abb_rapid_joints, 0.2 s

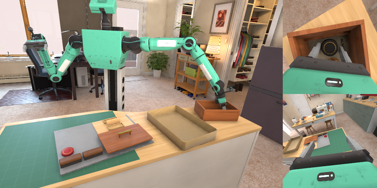R joints 0 36 46 143 -91 82 -3, 412 -347 1154, 78 57 -28, 57 -82 -8, 110. L joints 24 98 -99 60 -49 18 35, 127 980 763, 1 42 -91, 100 -7 -2, 64. Torso joints 634. Base. Camera 1338 579 1293, -91 -19 -36, -22 97 5
T_ROB_R: MoveAbsJ [0.4,36.2,45.7,143.4,-90.8,81.6,-3.1], vmax, fine, tool0;
T_ROB_R: g_MoveTo 110.0;
T_ROB_L: MoveAbsJ [24.2,97.8,-98.6,59.9,-48.6,17.6,35.2], vmax, fine, tool0;
T_ROB_L: g_MoveTo 64.3;
Set_torso [633.9];
Set_base [0.0,0.0,0.0];

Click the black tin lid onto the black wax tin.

T_ROB_R: MoveAbsJ [0.3,36.2,45.7,143.4,-90.7,81.6,-3.2], vmax, fine, tool0;
T_ROB_L: MoveAbsJ [23.8,99.0,-97.7,61.0,-49.6,17.9,35.8], vmax, fine, tool0;
